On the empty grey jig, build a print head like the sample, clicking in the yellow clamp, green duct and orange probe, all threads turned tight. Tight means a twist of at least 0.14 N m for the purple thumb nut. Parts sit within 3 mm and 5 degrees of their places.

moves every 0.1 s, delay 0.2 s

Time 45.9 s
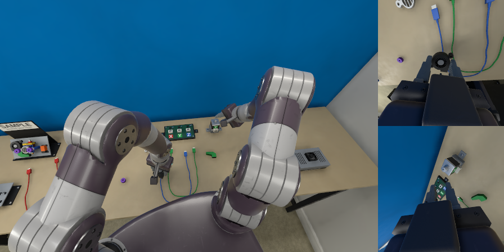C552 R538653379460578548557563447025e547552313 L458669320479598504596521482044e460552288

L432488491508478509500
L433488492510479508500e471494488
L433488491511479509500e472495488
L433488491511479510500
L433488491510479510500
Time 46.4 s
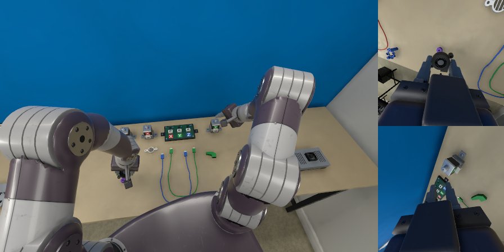C552 R538653379460578548557563447025e547552313 L425664316464593506592534521044e444548282

L433487491510479511500
L433487490509480512500
L435487490508482511500
L441488491505485509500
L449489492502489507500
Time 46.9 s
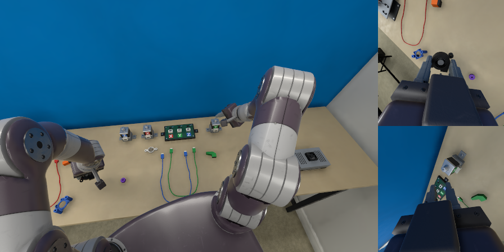C552 R538653379460578548557563447025e547552313 L388657312446584505569541559044e431550276

L463491494501493505500
L478494496501496504500
L490496497
hold
hold
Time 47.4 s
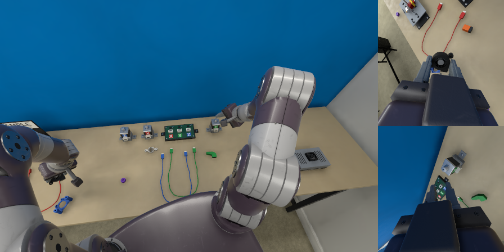C552 R538653379460578548557563447025e547552312 L368653309438578499555545571044e425552275

L500500499
hold
hold
R496505492495502501507
R492513483488505501500
R487520471476510501500
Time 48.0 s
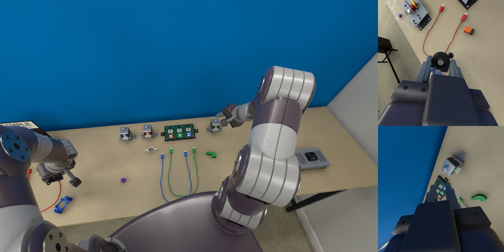C552 R538653379460578548557562446025e547552313 L368653309437578499555545570044e425552275

R483526461464516501500
R482528457461521497500
R484528458463522491500
R488525467476521487500
R493524477489519484500
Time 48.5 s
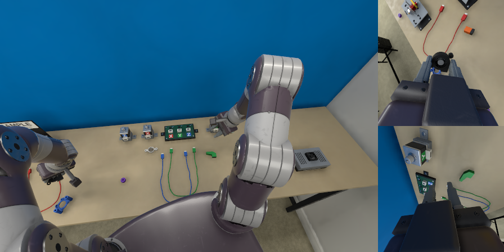C552 R529667359472596505533514407032e540550324 L368653309437578499555545570044e425552275

R496522481496517482500
R498520486499514485500
R499518493500509490500
R500512497500505495500
hold
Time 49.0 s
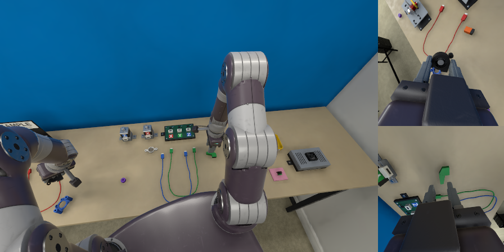C552 R527678351498600499508499400032e529555332 L368653309437578499555545570044e425552275

hold
hold
hold
hold
hold
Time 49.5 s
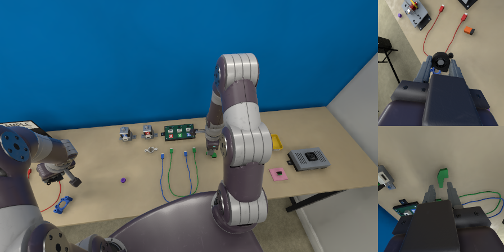C552 R526680350500600499505499400032e528556333 L368653308437578499555545571044e425552275

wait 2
R500504498501500500500
R500509498
R500512498
R500512499
R500510499
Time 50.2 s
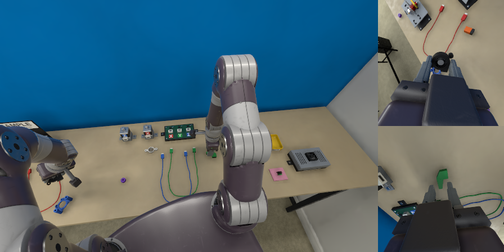C552 R526684350500600500505500400032e528559335 L368653308437578499555545570044e425552275

R500507499
R500504499
hold
hold
hold
